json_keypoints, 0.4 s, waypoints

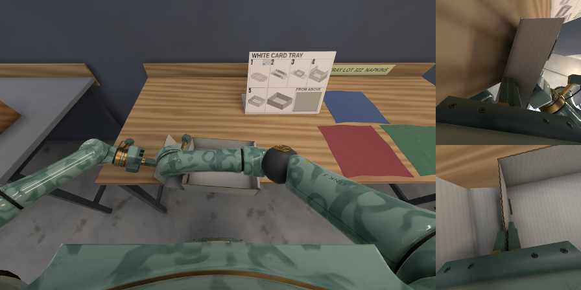R 433 128 26, 46 -1 -89, -4 -100 0, 4. L 409 223 58, 5 -86 -50, 4 -50 86, 0. Base. Head 0 54. Camera 137 0 571, 58 0 -81, 0 -100 0
{"right": {"points": [377.6, 129.5, 132.3, 433.7, 139.8, 26.1, 432.9, 116.2, 26.0]}, "left": {"points": [402.2, 326.4, 118.7, 408.9, 218.0, 66.9, 408.2, 228.0, 49.6]}, "base": [0.0, 0.0, 0.000], "head": [0.001, 0.948]}

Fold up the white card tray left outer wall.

{"right": {"points": [375.2, 131.0, 133.7, 431.0, 143.3, 27.5, 430.4, 118.3, 27.2]}, "left": {"points": [416.6, 331.4, 112.6, 420.0, 224.8, 56.7, 419.6, 235.5, 39.8]}}
